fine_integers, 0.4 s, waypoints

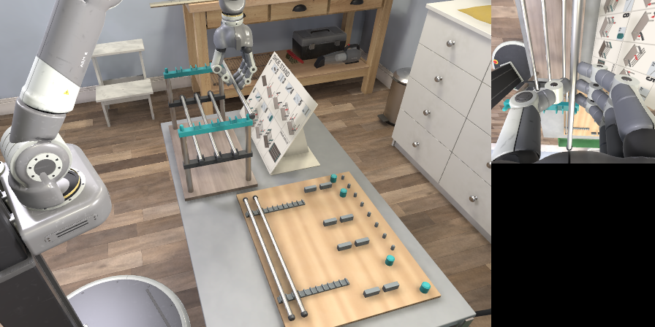R 652 98 338, -1 1 -100, 93 -36 -1, 6, tips 0 -15 174, 30 14 178, 0 14 177, -30 14 177. Base. Camera 49 -799 900, 45 62 -64, 81 -59 -1
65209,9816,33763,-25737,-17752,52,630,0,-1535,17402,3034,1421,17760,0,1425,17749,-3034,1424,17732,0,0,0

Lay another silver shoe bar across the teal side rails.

64459,16734,31393,-25772,-17774,-112,0,0,467,16452,3034,234,17311,0,283,17314,-3034,298,17306,-10,1,0
